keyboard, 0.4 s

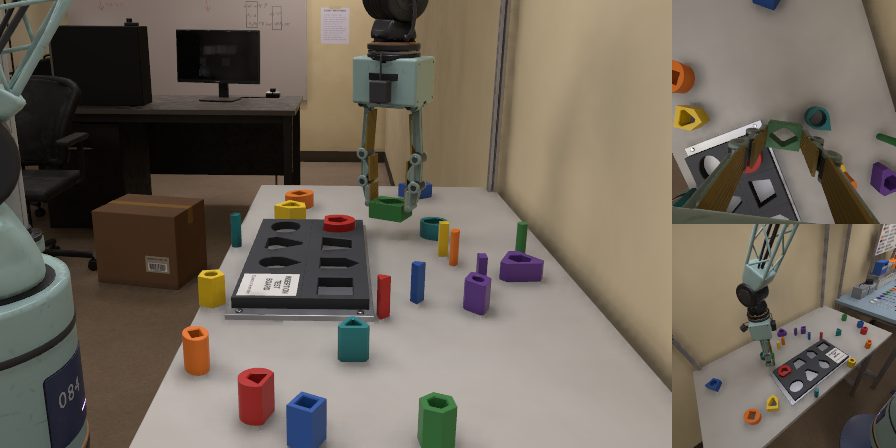R 101 299 1173, 1 100 2, 87 0 -49, 63. Base. Camera 378, 0 29 96, 100 -1 0

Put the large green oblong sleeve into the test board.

> a36 r6 s110 e25 x10
